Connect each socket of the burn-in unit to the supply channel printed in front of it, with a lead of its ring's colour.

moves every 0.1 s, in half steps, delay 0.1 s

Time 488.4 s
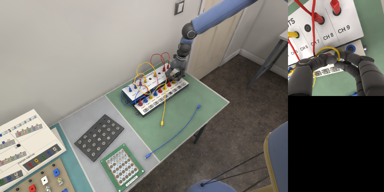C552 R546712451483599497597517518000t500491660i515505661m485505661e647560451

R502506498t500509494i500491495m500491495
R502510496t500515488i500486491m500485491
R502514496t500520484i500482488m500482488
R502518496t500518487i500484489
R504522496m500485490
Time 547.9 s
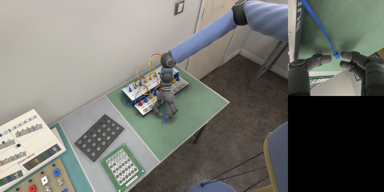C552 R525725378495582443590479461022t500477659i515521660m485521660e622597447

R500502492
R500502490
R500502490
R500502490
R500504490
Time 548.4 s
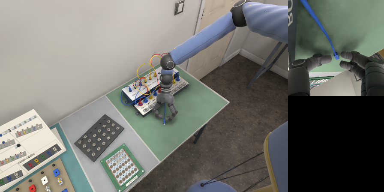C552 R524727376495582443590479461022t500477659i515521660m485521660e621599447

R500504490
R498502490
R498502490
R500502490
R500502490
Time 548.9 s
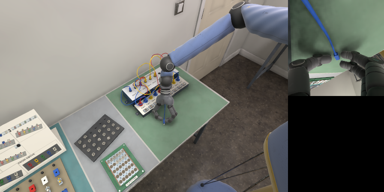C552 R524728374495582443590479461022t500477659i515521660m485521660e620601446

R500502490
R500504490
R502496498
R502496500
hold
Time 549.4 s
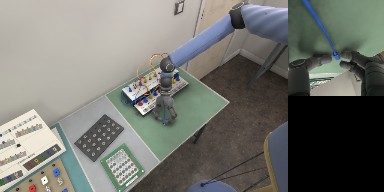C552 R524729373494582443590479461021t500477659i515521660m485521660e619601446

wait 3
R502496498t500502500i500497500m500497500
R504496496t500502499i500497499m500497499
R502496496t500508496i500493497m500493497
Rt500513493i500490495m500489495
Rt500500501i500500501m500499500
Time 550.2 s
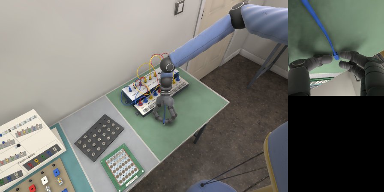C552 R524729373495582443590479461015t500480657i515518659m485518659e619601446

Ri500504503m500504503
Rt500493504m500506503
Rt500502502i500497502m500497502
Rt500506500i500495500
Rm500495500
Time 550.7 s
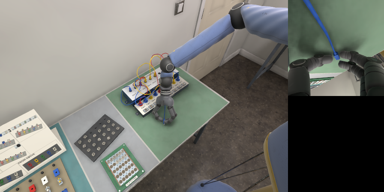C552 R524729373495582443590479461015t500480659i515518660m485517660e619601446

Rt500505499i500494499m500494499
Rt500499500i500499500m500495500
Rm500495500
Rt500503498i500496498m500498499
R502498498t500512493i500490495m500493495
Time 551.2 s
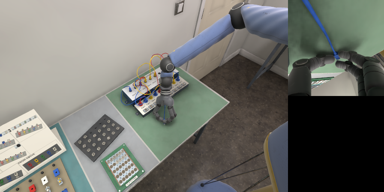C552 R524729373495582443589479461005t500485659i515515661m485509660e619601446

Rt500518488i500484491m500489491
Rt500518487i500483490m500489492
Rt500515490i500483491m500494497
Rt500511493i500485493m500499500
Rt500508496i500487495m500502502
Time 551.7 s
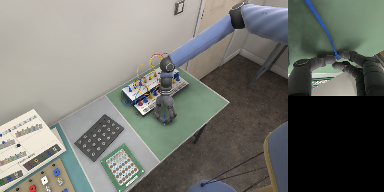C552 R524729373495582443590479461000t500488658i515516661m485501655e619601446

Rt500508495
Rm500501501
R500494498t500512492i500485493m500498499
R500472498t500514491i500484492m500496498
R502442498i500484491
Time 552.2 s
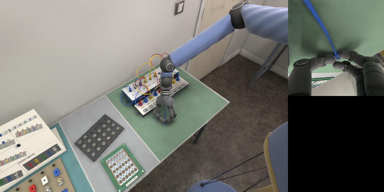C552 R524728373495582443590479461000t500487659i515516661m485502656e619601446

R502410500t500510494i500486493m500499500
R502390504502500500500t500508494i500487493m500501500
R500378512510500500500t500510493i500486492m500499499
R499376526524500497500t500513491i500484491m500498498
R497386548540500497500t500515490i500482490m500496497
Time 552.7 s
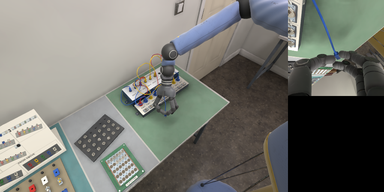C552 R524704375494584447589481460000t500488659i515516661m485502656e625588450

R496402568552498496500t500516489i500481489m500494497
R497424586558498494500t500518487i500479488m500493496
R495446594558500494500t500519486i500478487m500493495
R496470570542500495500t500520486i500476487m500492495e462500499
R497486540524500497500e470490499
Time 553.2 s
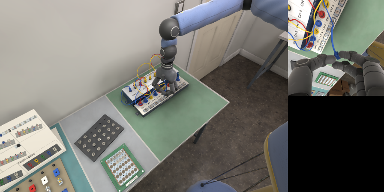C552 R523681396496599489589499454000t500488659i515516662m485500656e621580451

R499492526518500497500e478480503
R501494522516500498500e478476503
R501494520514500498500t500516489i500479488m500495497e482476503
R501494522514500500500t500513492i500481491m500497499e488474502
R501492522514500500500t500510494i500484492m500499500e486470502
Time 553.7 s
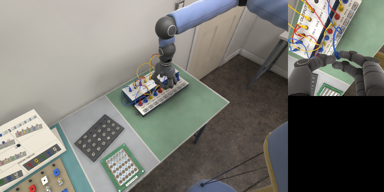C552 R522679405498600506589505454000t500488659i515516662m485500656e615575451

R501492522512500498500e486474502
R499492520512500498500m500500499e484472502
R499494522514500500500e482472501
R499494528516500500500e482470501
R501496530518500497500e476470501
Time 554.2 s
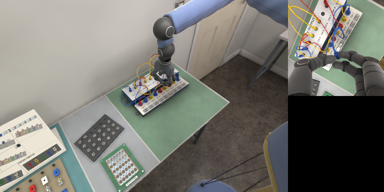C552 R522678413499598518589509455000t500488660i515516662m485501657e610567452

R501496530518500497500
R501496530518500499500m500498499e476472499
R501498530518500499500m500499499e472464499
R499496532518500499500t500511493i500484491m500498499e468468497
R499498536520500497500t500514491i500482490m500496498e462470493
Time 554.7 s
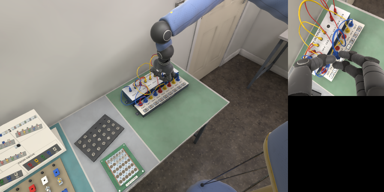C552 R521678423500594533589515457000t500488660i515516662m485501657e603559451

R500506558532500497500t500513491m500497498e434460486
R496512578544500497500t500511493i500484491m500498499e399450475
R497526586548500497500t500513491i500482490m500497498e385468467
R496546582546500497500t500515490i500480489m500495497e379500462
R500562564534500497500t500517488i500479488m500494496e401530467
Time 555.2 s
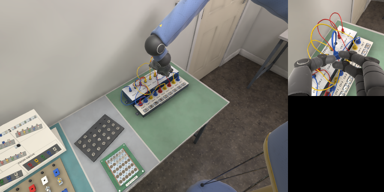C552 R520681441502579561589526463000t500488660i515516662m485500657e582548446

R503568538t500519486i500477486m500492495e445540482
R507562518t500521485i500475485m500491494e476536493
R506546508
R502526500
Ri500474484
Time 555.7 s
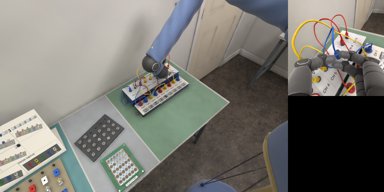C552 R521698453503569572590530467000t500488660i515516662m485499657e567555441

Rt500518487i500477486m500493495
Rt500515490i500479488m500496497
R502498498t500512493i500482491m500499499
Rt500511493i500483491
hold
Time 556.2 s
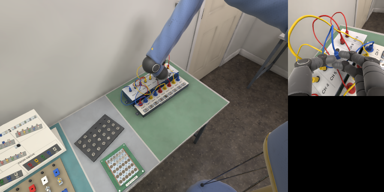C552 R520699453503569572590530468000t500488660i515516662m485500657e566556441

hold
R502496506
R503498522e528510513
R505504534e549524519
R505508540500500502500t500512492i500485493e557530522
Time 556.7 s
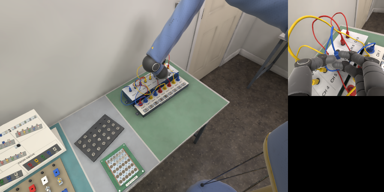C552 R520699455503569572590530467000t500488660i515516662m485500657e569557442

R505510538e557534520
R503512530e546534515
R503516520e532532509
R500518510e520528505
R500510504e512520502
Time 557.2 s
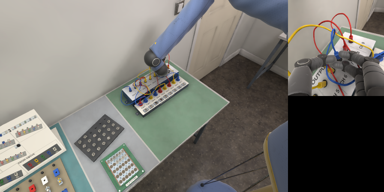C552 R521703465503570572590530467000t500488660i515516663m485500657e581565446

R502502500
hold
Rt500514491i500483492m500497498
Rt500516488i500481490m500495496
Rt500518487i500479489m500493496
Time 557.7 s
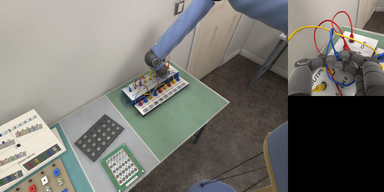C552 R521705466503570572590530467000t500488660i515516663m485500657e583567446

R502498498t500520485i500477487m500492494
R502500498t500522483i500476486m500490493
Ri500475486
R502500496t500519486i500478488m500493495
hold
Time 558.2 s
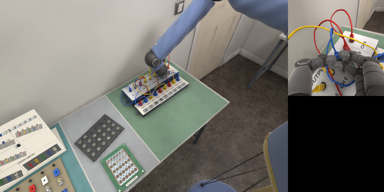C552 R521706466503570572590530467000t500489660i515516663m485499657e583567446

Rt500520485i500477487m500492494
R502496494t500522483i500475486m500490493
R502498494
R500498494
hold
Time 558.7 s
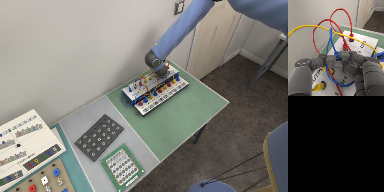C552 R521706465503570572589530467000t500489660i515516663m485499657e582567446

R502498494
R502498492498500498500
R502498492498500496500
R502498492498500496500
R500500492496500496500
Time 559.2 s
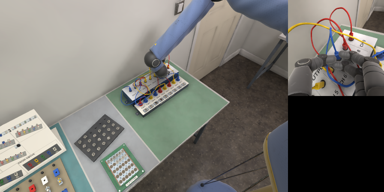C552 R521706464504570571590529467000t500489660i515516663m485499657e581567446

R502500492496500496500
R502498492498500496500
hold
hold
hold
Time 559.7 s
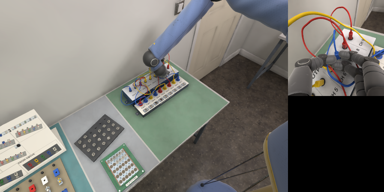C552 R521706463506572569590525466000t500489660i515516663m485499657e581567446

hold
R502494498500498500500
R502492500500498502500
R502492504
R502492506500500502500
